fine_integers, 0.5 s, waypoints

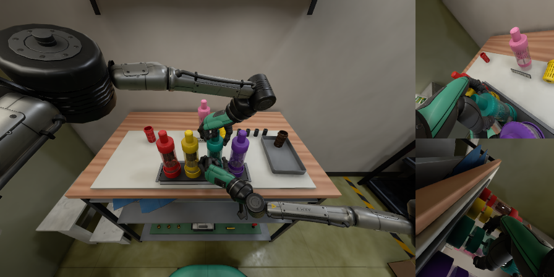R 466 -24 97, 99 1 -11, -1 100 0, 57, tips 15 9 125, 24 81 126, 6 80 125, -10 40 66, -21 39 60. L 474 -28 196, 0 0 -100, -41 -91 0, 50, tips 13 -14 124, 24 -78 125, 7 -80 125, -10 -43 56, -22 -42 51. Base. Head 0 38. Camera 117 0 521, 75 0 -67, 0 -100 0
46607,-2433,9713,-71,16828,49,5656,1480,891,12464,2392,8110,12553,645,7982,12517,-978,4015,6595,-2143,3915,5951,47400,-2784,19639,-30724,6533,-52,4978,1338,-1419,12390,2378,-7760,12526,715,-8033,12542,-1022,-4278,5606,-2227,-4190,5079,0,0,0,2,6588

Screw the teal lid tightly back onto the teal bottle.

46762,-2474,9693,-57,16858,51,3593,1737,4184,11858,2258,6328,12268,618,6303,12091,-978,4015,6352,-2093,3916,5701,47493,-2622,19505,-28828,12484,-46,3519,1735,-5912,10894,2153,-5705,12113,579,-5516,11816,-1031,-4292,5595,-2198,-4189,5070,1,-4,1,2,6586
